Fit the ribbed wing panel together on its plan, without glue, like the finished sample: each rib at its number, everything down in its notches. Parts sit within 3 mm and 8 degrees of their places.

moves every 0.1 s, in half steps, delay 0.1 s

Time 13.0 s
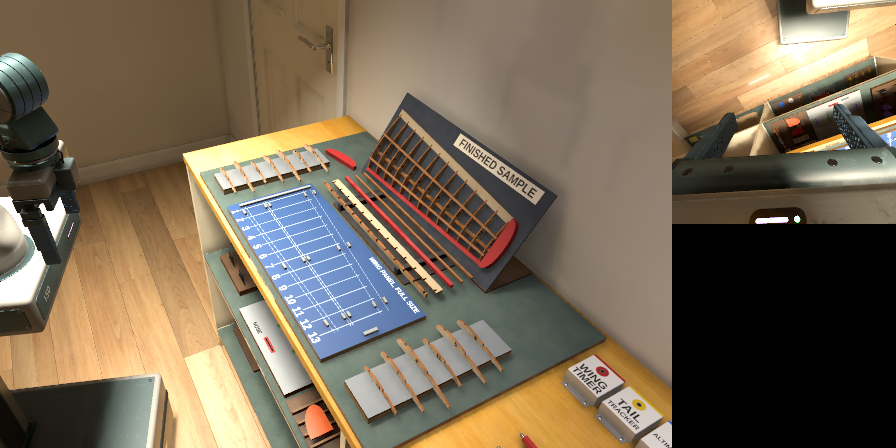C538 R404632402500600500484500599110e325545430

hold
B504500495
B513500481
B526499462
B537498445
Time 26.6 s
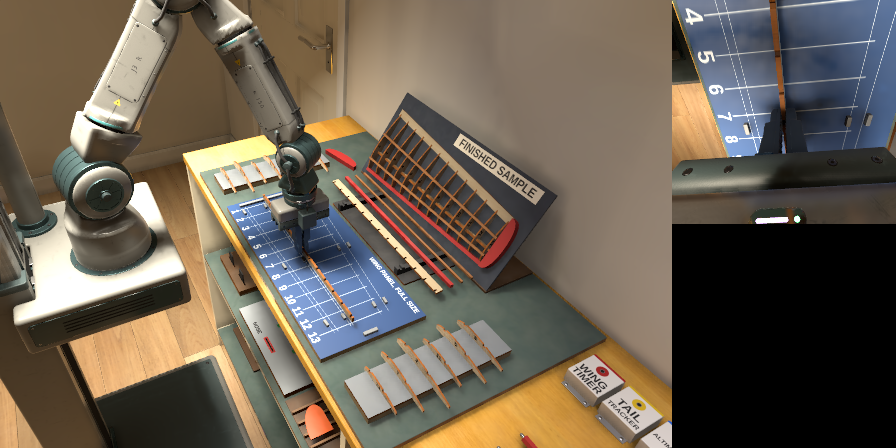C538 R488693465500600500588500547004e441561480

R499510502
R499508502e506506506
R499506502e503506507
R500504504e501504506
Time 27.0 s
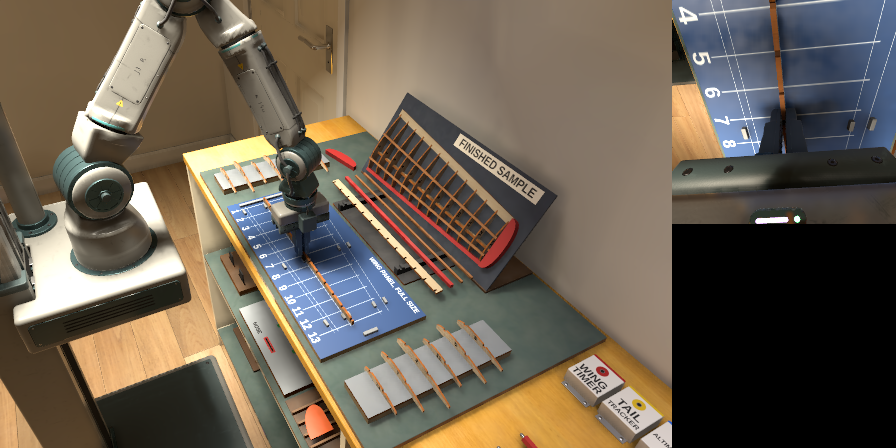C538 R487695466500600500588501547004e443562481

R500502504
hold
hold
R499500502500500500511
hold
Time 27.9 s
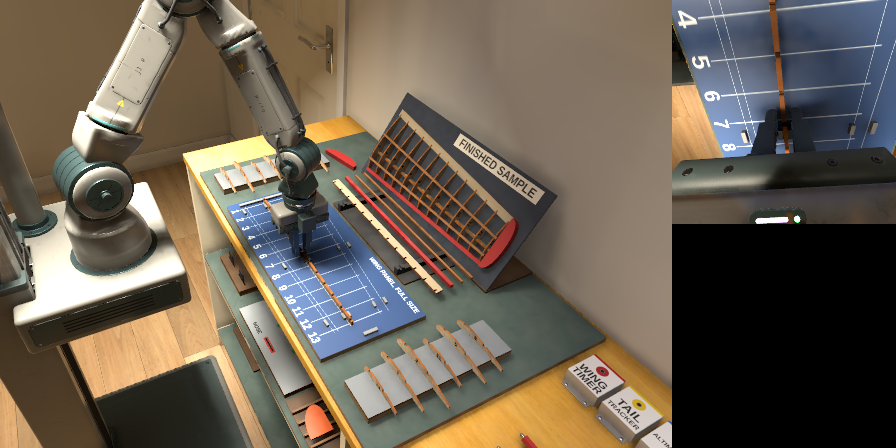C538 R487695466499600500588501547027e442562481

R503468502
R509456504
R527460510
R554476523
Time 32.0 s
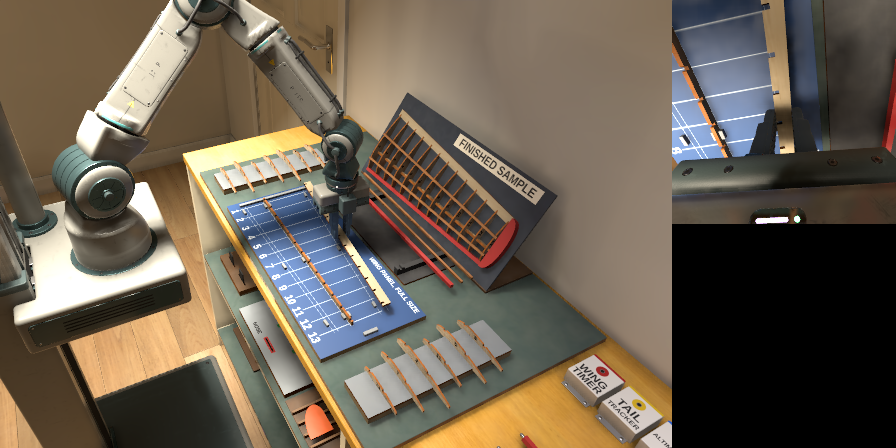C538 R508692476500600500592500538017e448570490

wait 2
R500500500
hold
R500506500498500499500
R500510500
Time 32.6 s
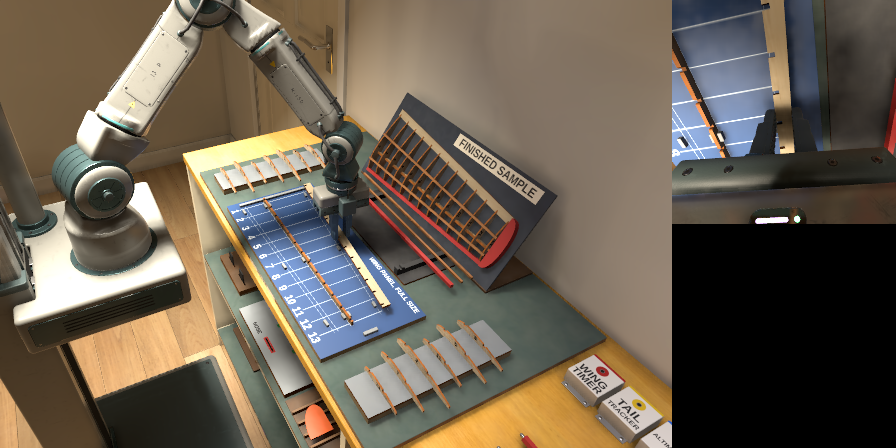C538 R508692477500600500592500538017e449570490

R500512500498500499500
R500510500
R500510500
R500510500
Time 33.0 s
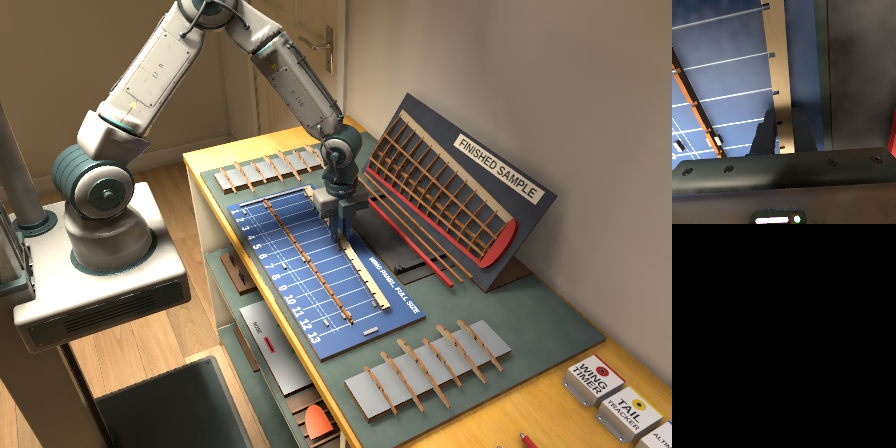C538 R508695477501600499592500538017e449571491

R499510502
R500510504
R498506506
hold
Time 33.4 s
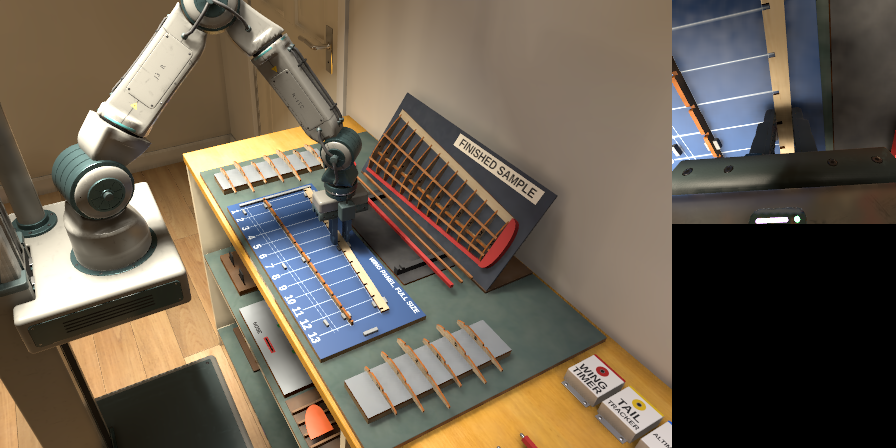C538 R508696477500600499592500538017e450572491

R501500503
hold
hold
R501500503500498500510
hold
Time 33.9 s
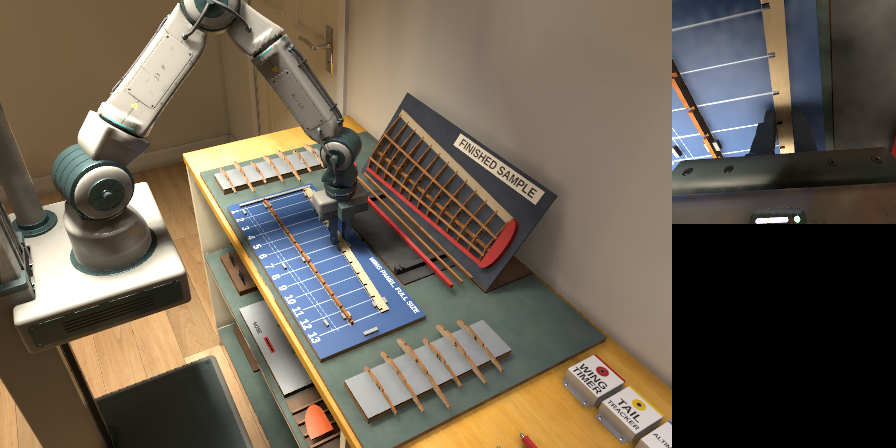C538 R508696477500600499592500538027e450572491

hold
hold
R500492500
R500480500
R501464503
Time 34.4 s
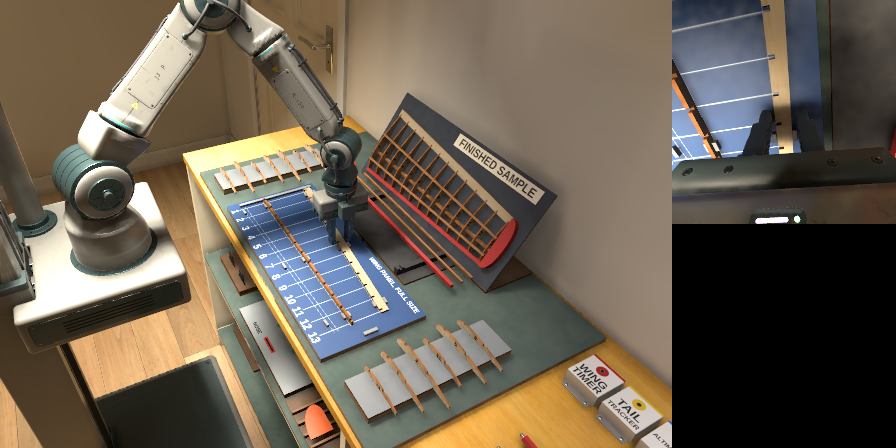C538 R508695478500600498592500539027e449571491

R502452508
R508456529500500500491
R517476559500498500500
R525492590500494500500
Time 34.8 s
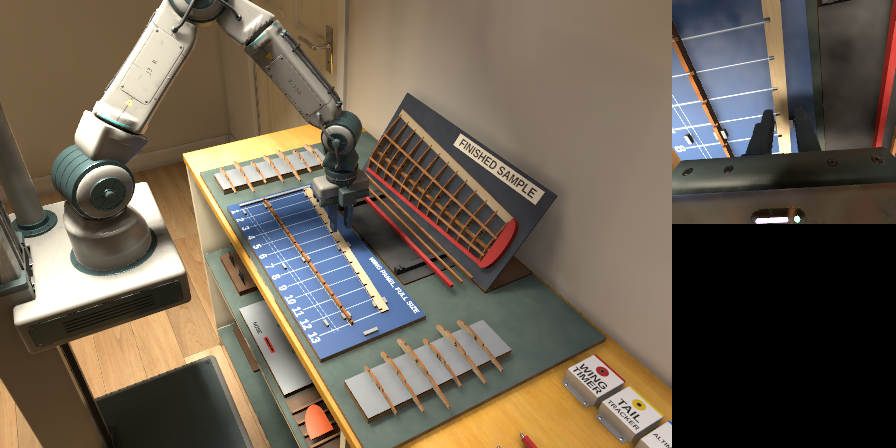C538 R509686482501600499592500539018e444569493

R531500615502492501500
R533500626502492501500
R535500627502494501500
R532500613501494498500
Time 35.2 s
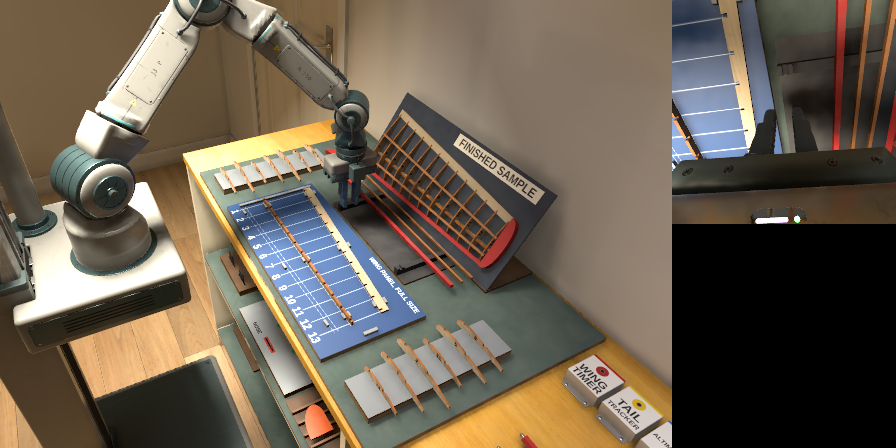C538 R515686506500600499590500544018e445576503

R524500592501494498500
R517504563
R509512537502498501500
R505516518
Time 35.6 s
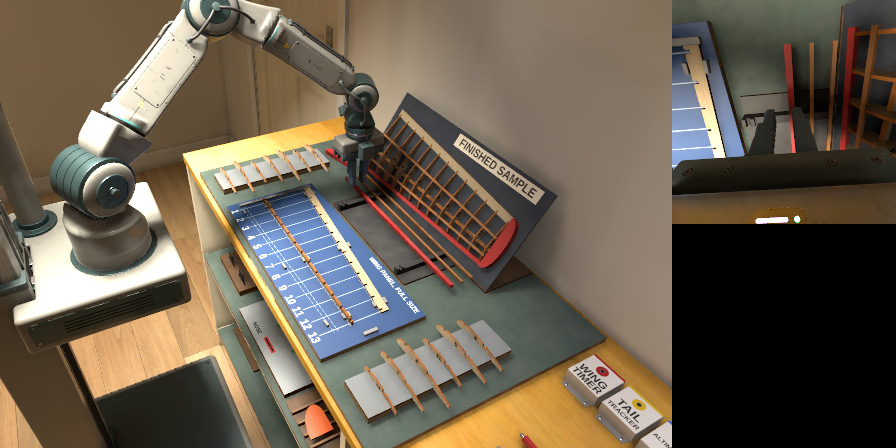C538 R520687523500600499588500547018e446583509

R502516504
R500512500
hold
hold
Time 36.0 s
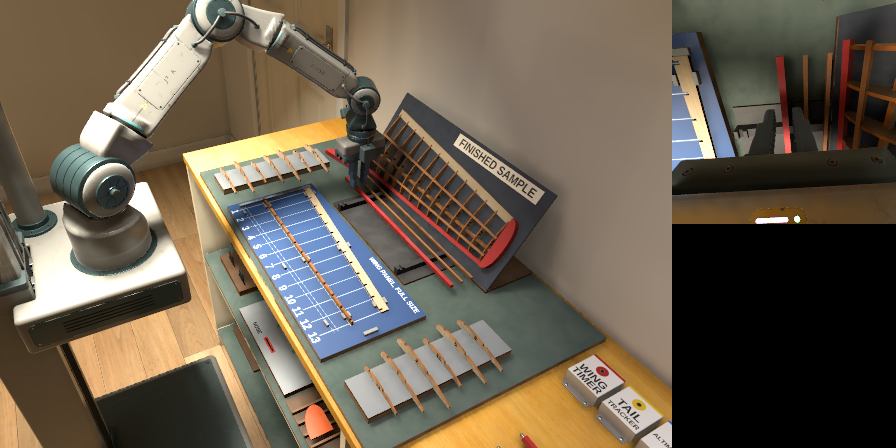C538 R520690524500600500588501547018e447584509

hold
R508500484
R517500466e512504493
R534500436
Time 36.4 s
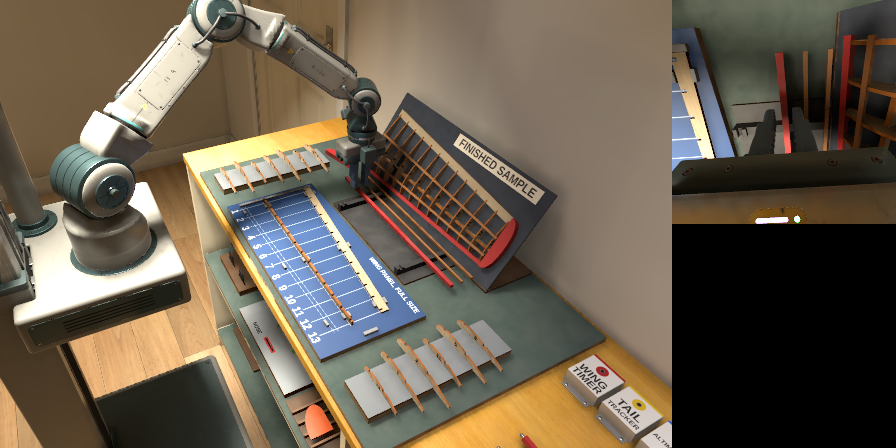C538 R522690521500600500588500547018e448584508

R545502412
R554502394
R555504393
R546506406
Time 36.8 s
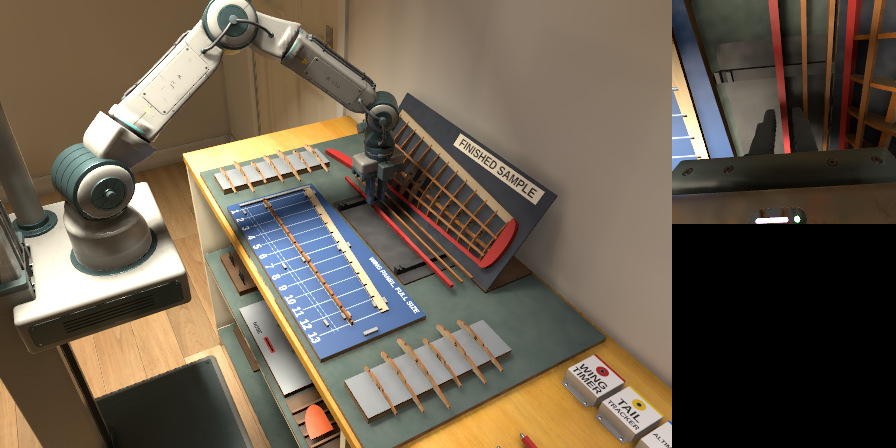C538 R532690501500600500588500547018e457586500

R536510426
R522512455
R512514477
R504512493
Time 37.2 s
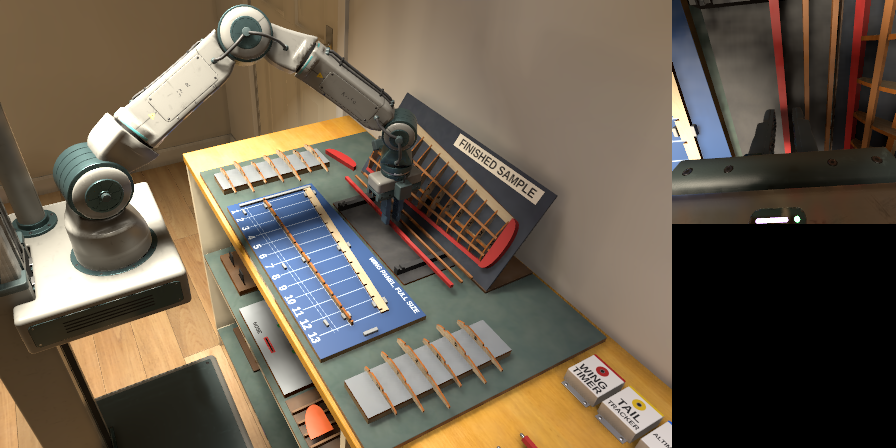C538 R538693491500600500588500547018e463588494

R501510498
R500506500
R500504500500500500482
hold
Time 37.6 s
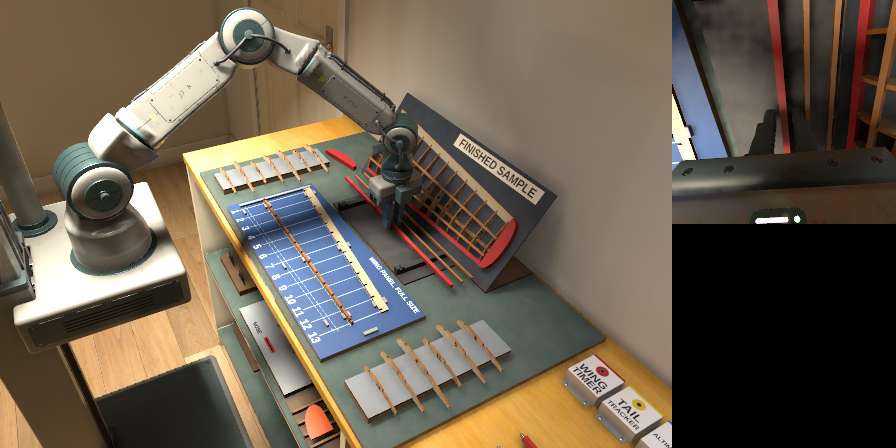C538 R538694490500600500588500547010e464589494

hold
hold
R500498500
R500486500
R498474499
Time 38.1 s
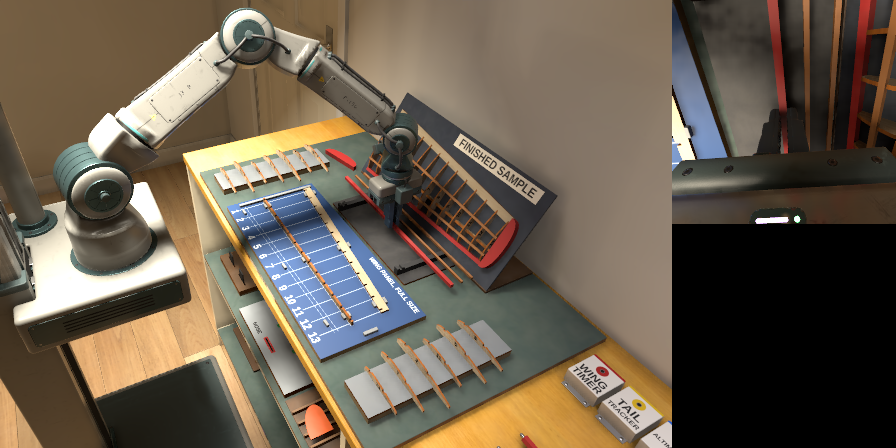C538 R538693490500600500588500547007e463588494

R487468494
R471472486
R444482473
R418494461500498500500
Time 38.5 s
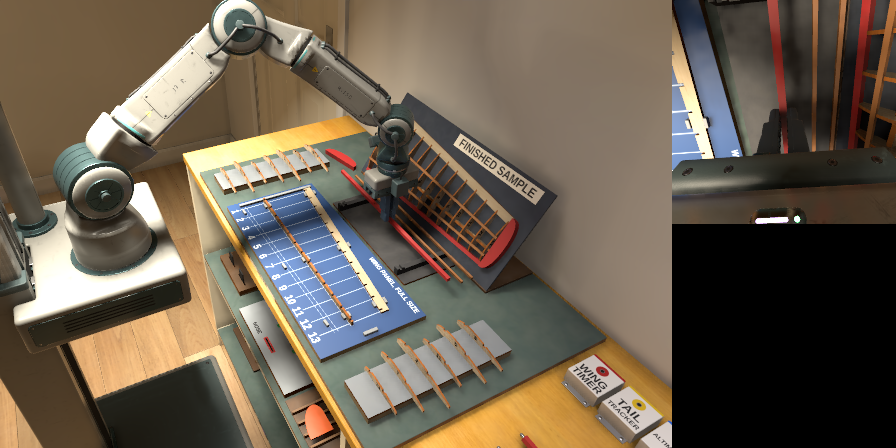C538 R532688487500600500588500547007e458581493

R397498450
R384500444499498502500
R379500441499498502500e441440474
R379500441499496502500
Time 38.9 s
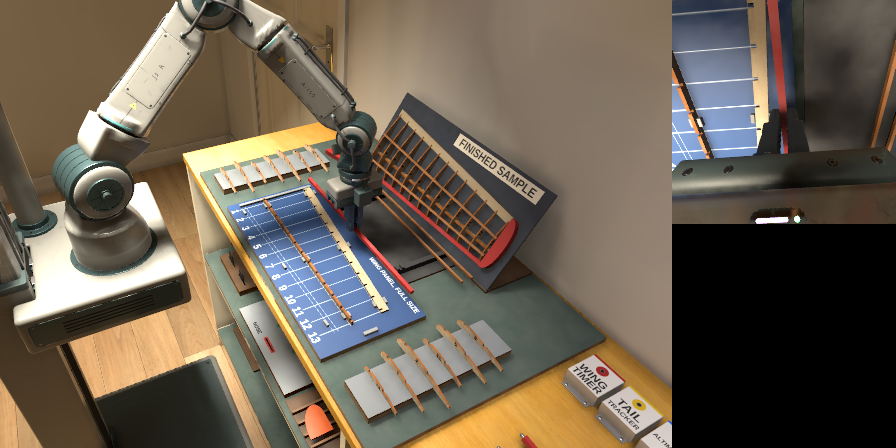C538 R509688476500600500587500548007e447568487

R380500442
R386500444
R402500453500498500500
R423502465
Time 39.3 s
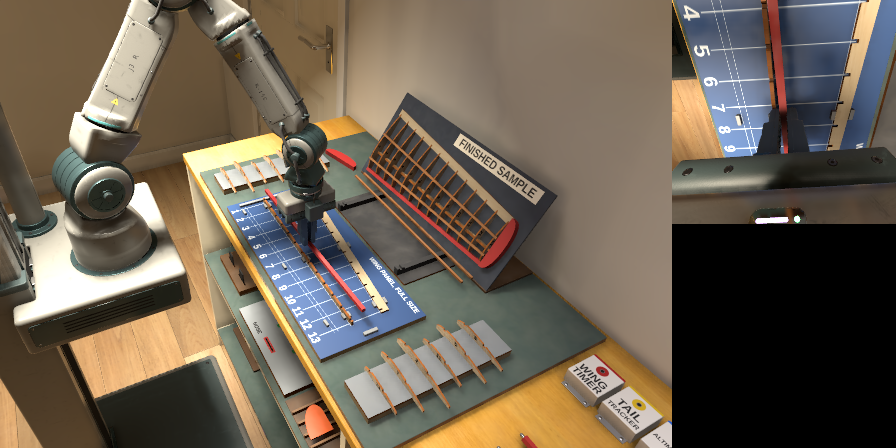C538 R486688464500600500587500550007e436557478

R450510475
R472520484499500502500
R489522495
R497516498
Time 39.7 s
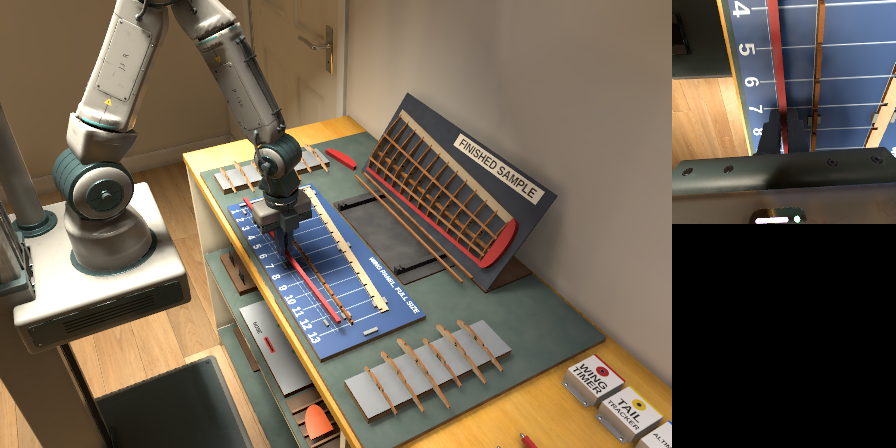C538 R478691460500600500586500551007e436556475

R500508500
hold
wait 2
R500502500
R500506500
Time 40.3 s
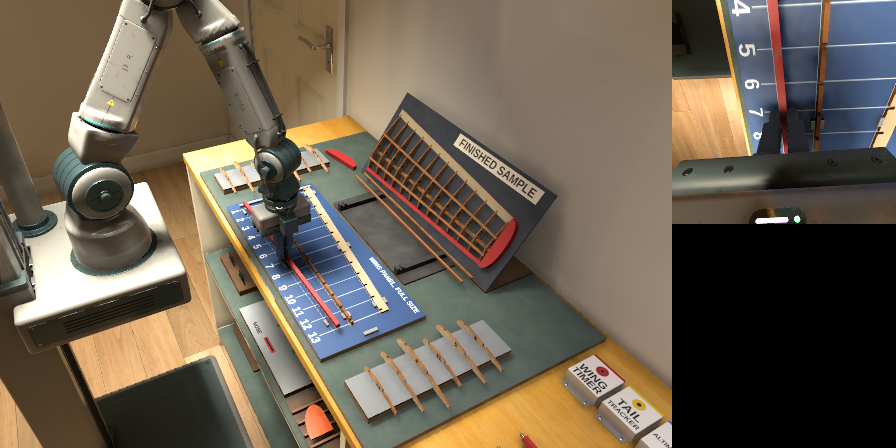C538 R478692460500600500586500551007e437557475

R500510500
R501512498
R500512500
R500510500
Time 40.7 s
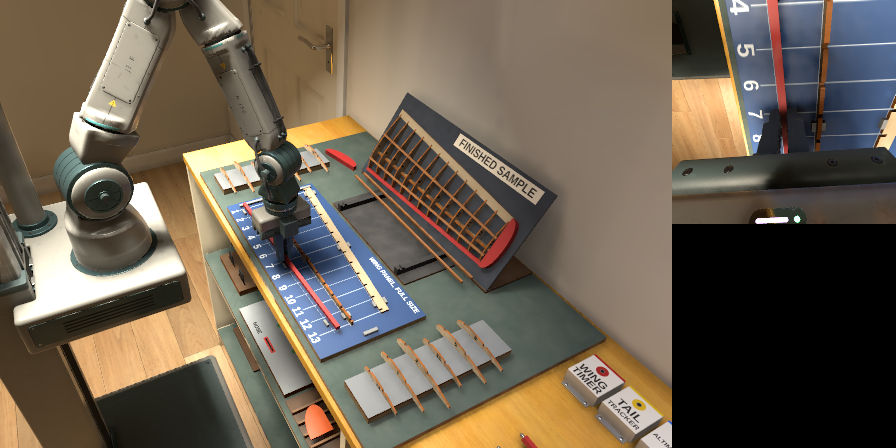C538 R478694460500600500586500550007e439558475

R497506501
R495504504
R491502506
hold
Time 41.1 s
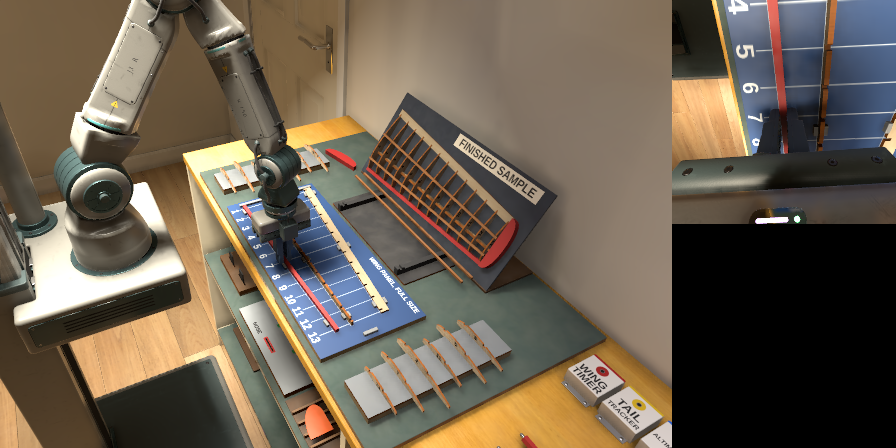C538 R478696461500600500586500551007e440558475

R496502502
hold
hold
R500500500500500500500
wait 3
R500500500500500500511
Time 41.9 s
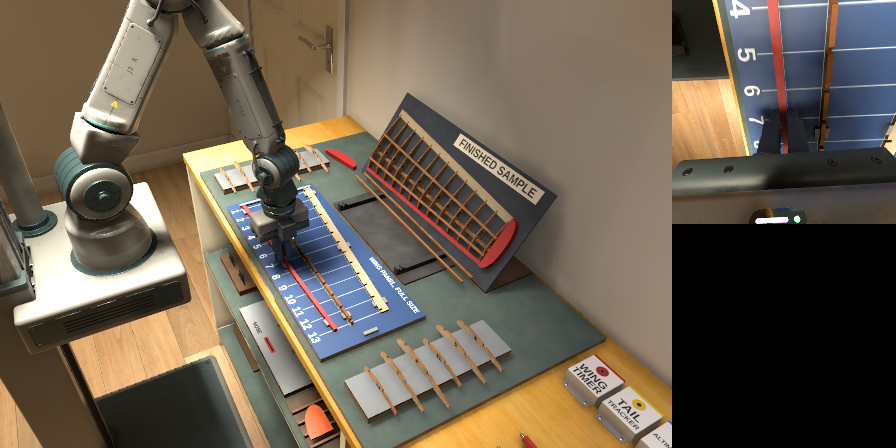C538 R478696461500600500586500550007e440558475

hold
R500500500500500500526
R499492502
R498480503
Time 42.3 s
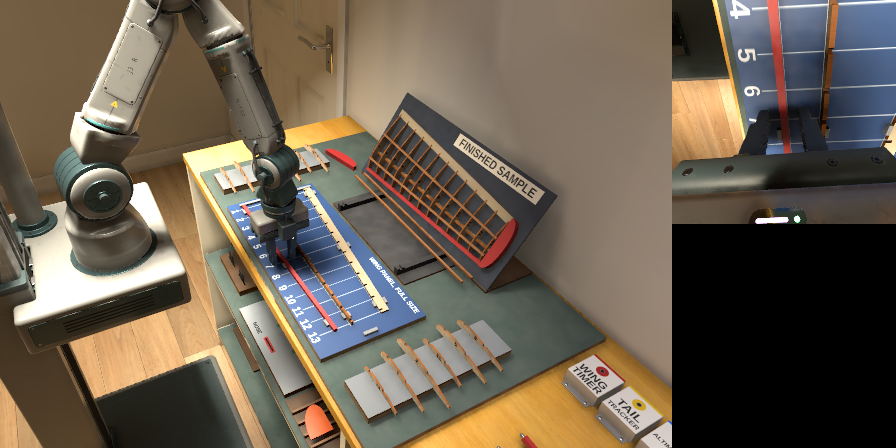C538 R477695461500600500586500550044e439558475

R498464506
R501454510
R509460530502498501500
R519480555
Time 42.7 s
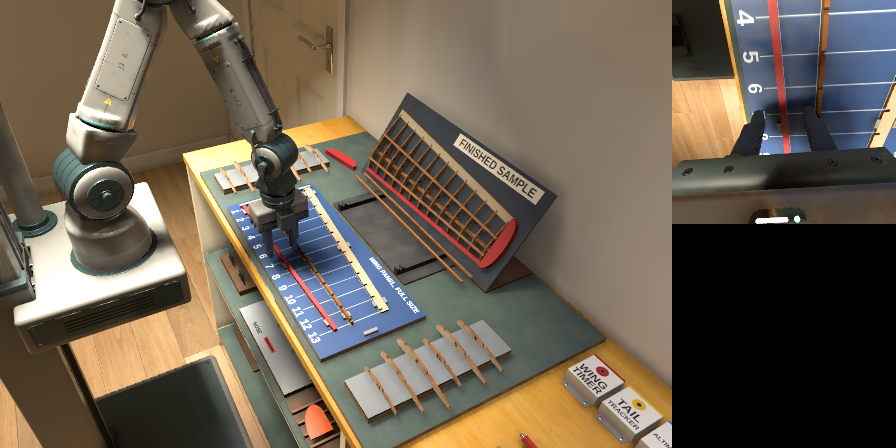C538 R477688463500600500586500550044e431554476

R531494584499496502500
R537500609499494502500
R540500623500492500500
R542500627501494498500
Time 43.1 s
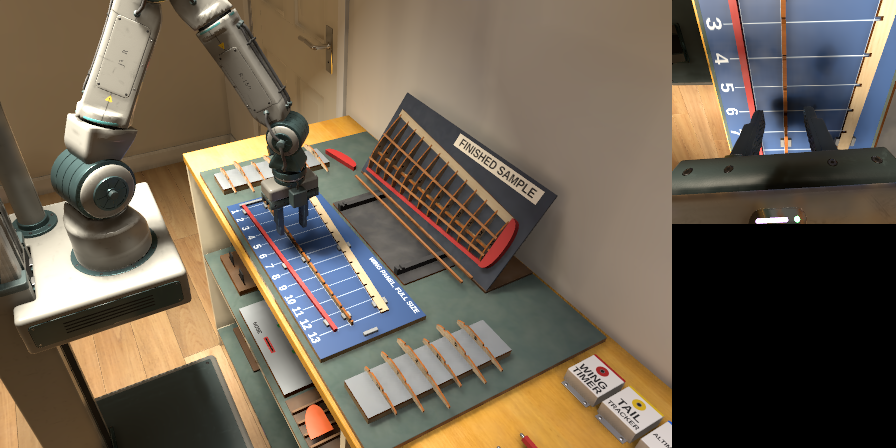C538 R484686482499600500585501553044e430558487

R544500628501494498500
R542500627500494500500
R542498627500494500500
R543498625500494500500
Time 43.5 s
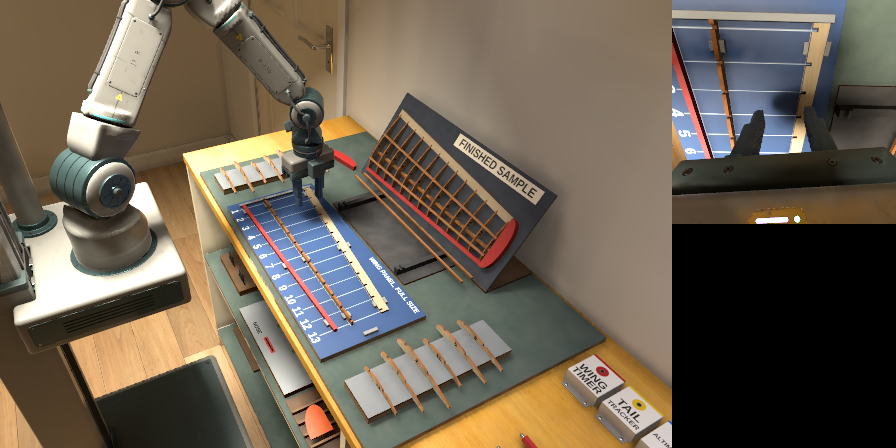C538 R492686509499600499582501557044e431566500

R543500625501494498500
R543500625503494499500
R542500627503492499500
R543500625500492500500
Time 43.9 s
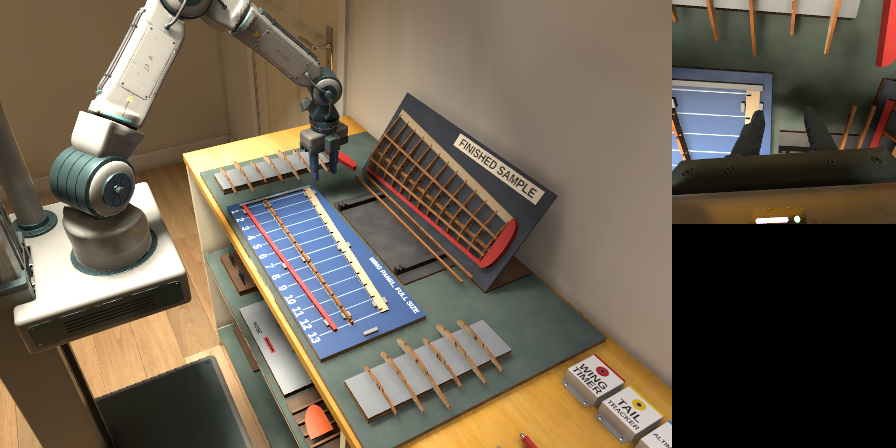C538 R500686535499600500580501561044e434578512

R542500620500494500500
R538500610501496498500
R531500589501496498500
R522502566
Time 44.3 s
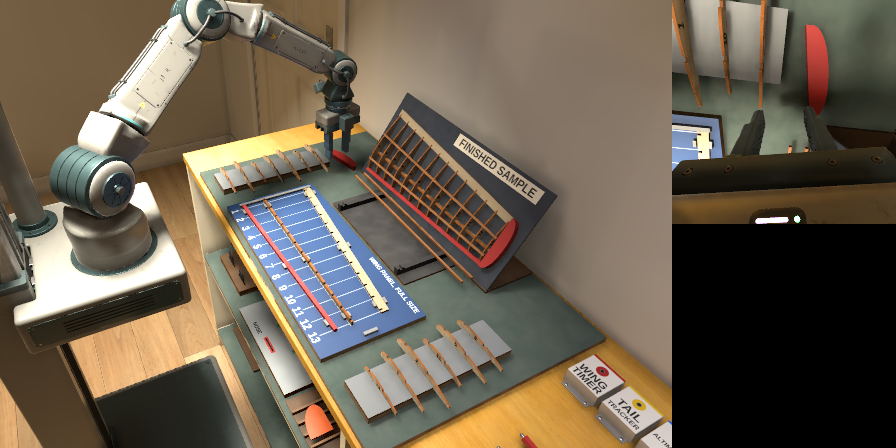C538 R508686560500600499577501564044e440592521

R515512540503498499500
R509524520
R504526505
R502520501
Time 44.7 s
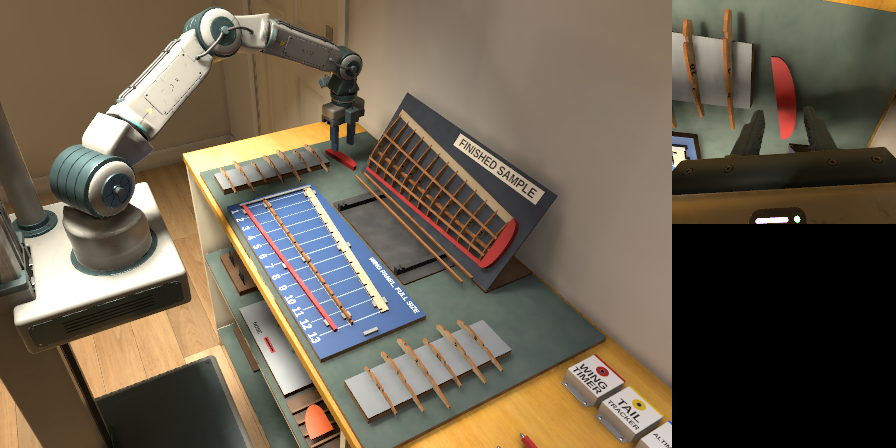C538 R510690568499600500576501565044e442599523

R501512498
hold
hold
hold
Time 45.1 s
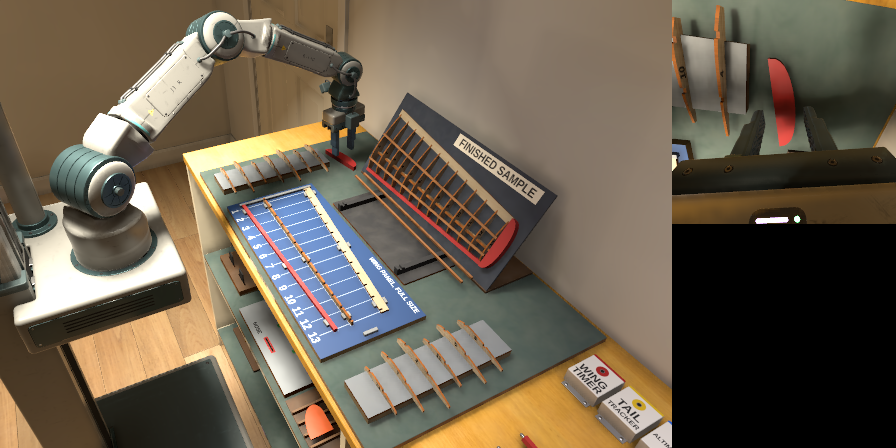C538 R511692567500600500576500565044e443599523

R500514500
R502528501500498500500
R502530501
R502520501e499516509
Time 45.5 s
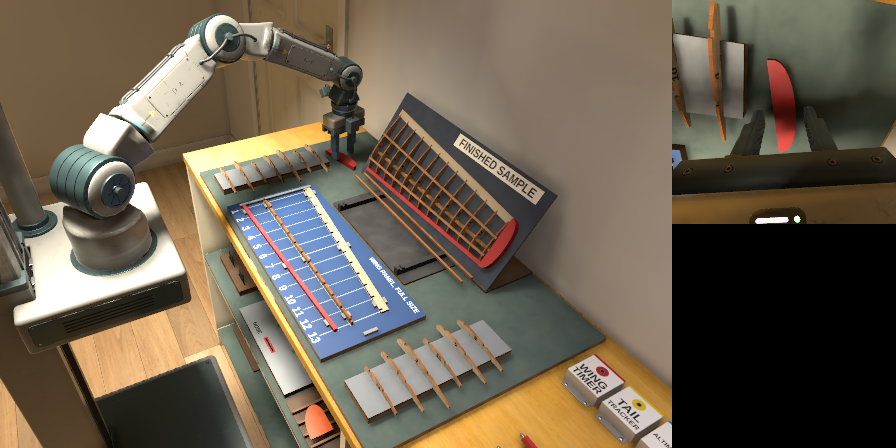C538 R511696568500600500576500566044e443602524

R500512500
R498506499500500500460
R501500498500500500460
R501498498500500500474
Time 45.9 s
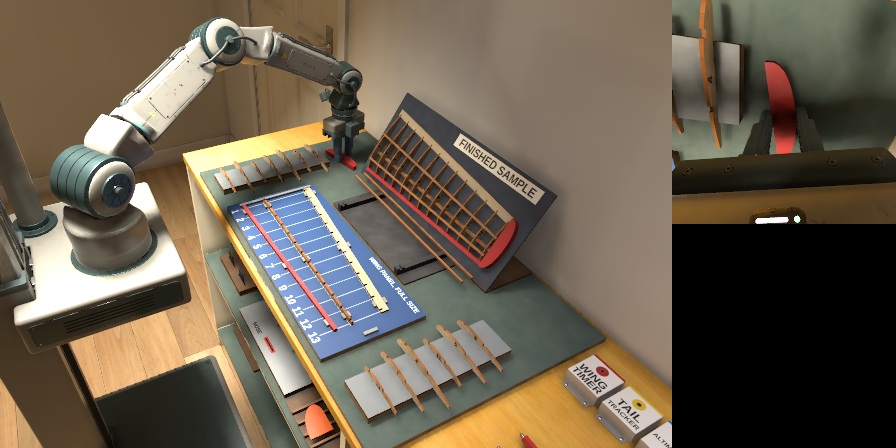C538 R511698567500600500576500566025e443603525

R500500500
R500498500
R500484500
R501468498
R499452494500502500500
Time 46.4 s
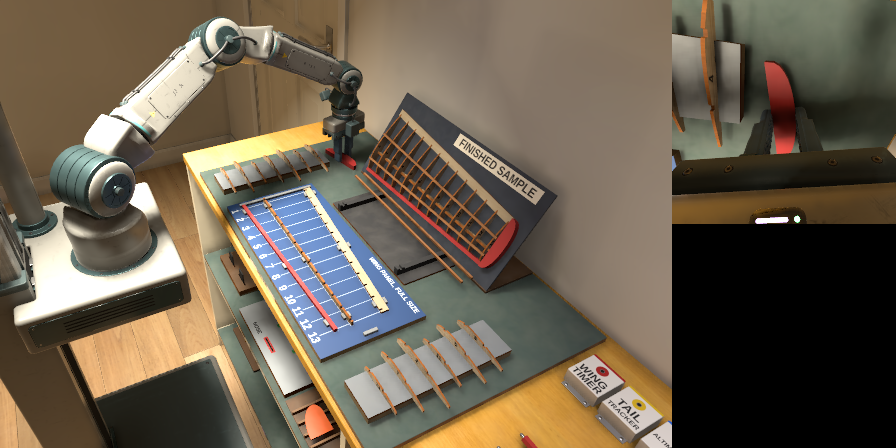C538 R511696568500600500576500566025e443601524

R500444486500504500500
R502456461500514500500
R503480428500524500500
R505494396499534502500
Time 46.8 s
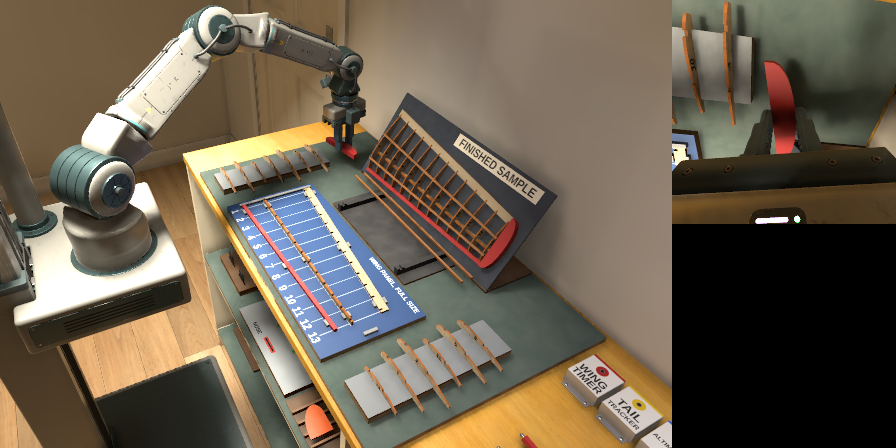C538 R511686562500600500580500560025e440593521

R506498373499542502500
R506500361500546500500
R507500360500548500500
R506500361500548500500
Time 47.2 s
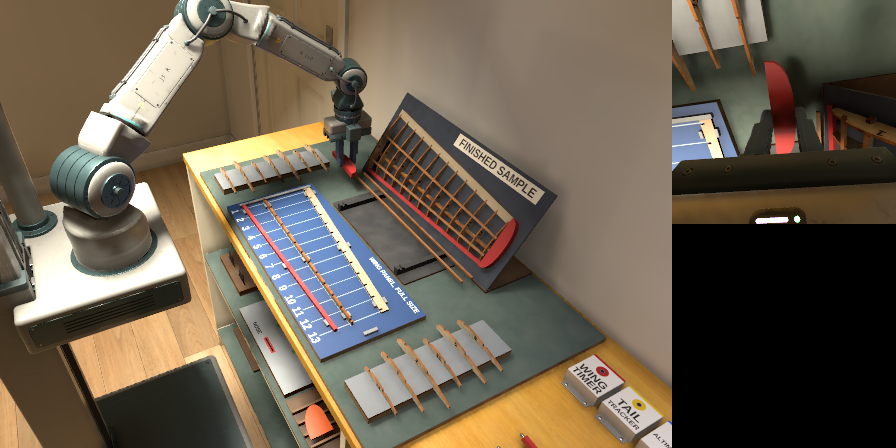C538 R513686536500600500594500533025e440582512

R506500361500546500500e508470465
R504500360499546502500
R506500361497546501500
R507500360498548499500
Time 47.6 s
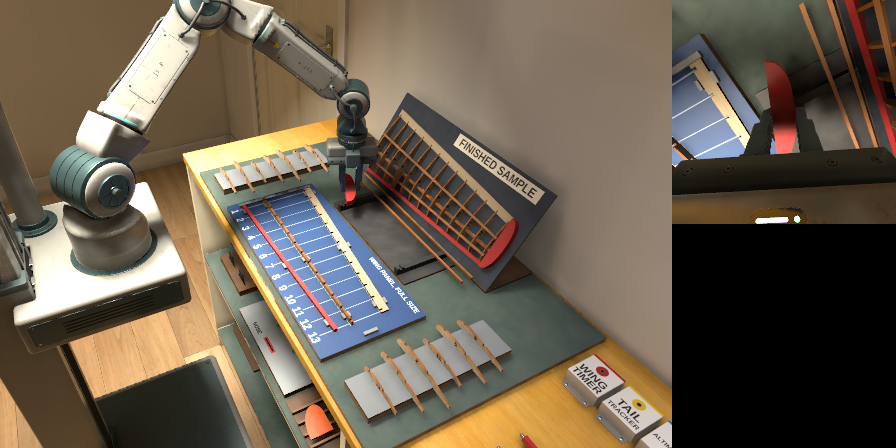C538 R515686506499600500600501500025e443577504

R506498361500548500500
R504500360500546500500
R506500361500546500500
R507500360500546500500
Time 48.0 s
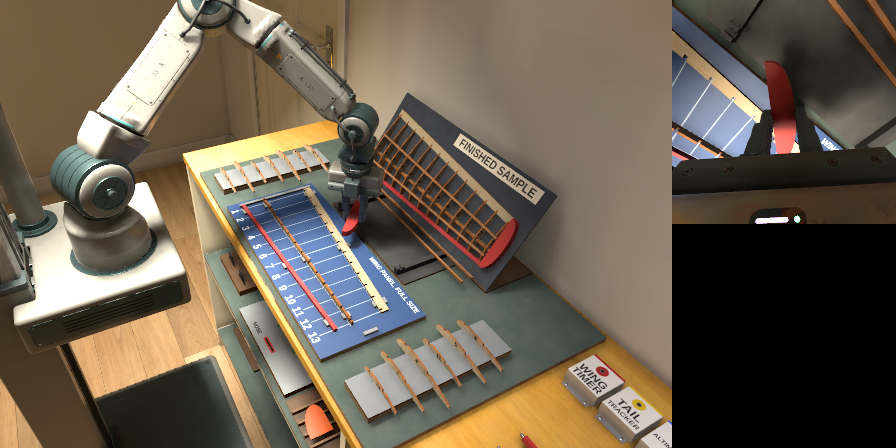C538 R517686477500600500594500466025e450574495

R506500361500546500500
R507500360497546501500e543514456
R506500361497548501500e545520455
R505500363500546500500e547522449
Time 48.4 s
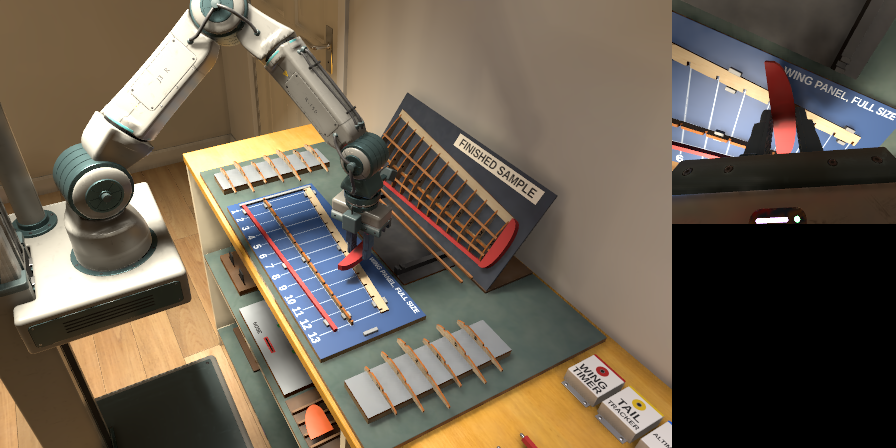C538 R519686448500600500577500436025e459577485

R506500366500544500500
R504500383498538499500
R503500407498532499500
R501508439500522500500
